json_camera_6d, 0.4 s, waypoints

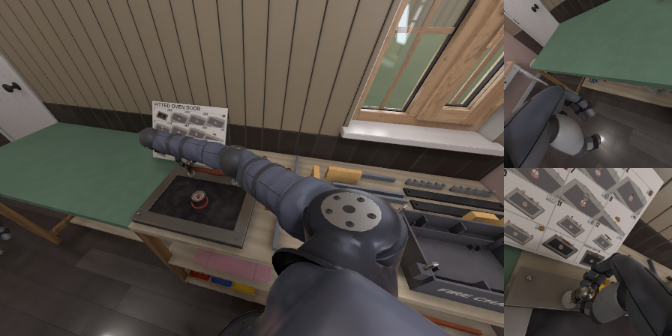R -291 -19 765, 0 73 68, 55 -57 61, 16, tips 13 29 124, 24 61 124, 4 59 125, -10 43 56, -22 41 51. L -664 200 438, 0 74 67, 61 53 -59, 29, tips 15 -24 125, 24 -69 125, 6 -69 126, -10 -40 66, -21 -39 60. Base. Head -51 42. Camera 596, 0 -74 -67
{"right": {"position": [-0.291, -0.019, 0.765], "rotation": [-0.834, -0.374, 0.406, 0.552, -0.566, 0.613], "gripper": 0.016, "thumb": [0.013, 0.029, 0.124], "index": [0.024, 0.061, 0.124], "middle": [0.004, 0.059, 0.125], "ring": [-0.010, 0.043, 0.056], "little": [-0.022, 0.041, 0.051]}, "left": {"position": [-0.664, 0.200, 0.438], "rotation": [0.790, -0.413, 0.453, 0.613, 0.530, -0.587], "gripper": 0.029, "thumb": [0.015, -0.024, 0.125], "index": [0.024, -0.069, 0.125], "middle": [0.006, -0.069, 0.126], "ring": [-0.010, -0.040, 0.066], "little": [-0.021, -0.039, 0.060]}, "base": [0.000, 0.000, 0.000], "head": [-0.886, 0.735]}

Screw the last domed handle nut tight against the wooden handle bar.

{"right": {"position": [-0.292, -0.019, 0.767], "rotation": [-0.842, -0.362, 0.399, 0.539, -0.567, 0.623], "gripper": 0.023, "thumb": [0.012, 0.026, 0.124], "index": [0.024, 0.065, 0.125], "middle": [0.005, 0.064, 0.125], "ring": [-0.010, 0.044, 0.055], "little": [-0.021, 0.041, 0.052]}, "left": {"position": [-0.665, 0.200, 0.439], "rotation": [0.784, -0.412, 0.464, 0.621, 0.524, -0.583], "gripper": 0.030, "thumb": [0.015, -0.024, 0.125], "index": [0.024, -0.069, 0.125], "middle": [0.006, -0.069, 0.126], "ring": [-0.010, -0.039, 0.064], "little": [-0.021, -0.039, 0.059]}, "base": [0.000, 0.000, 0.000], "head": [-0.885, 0.735]}
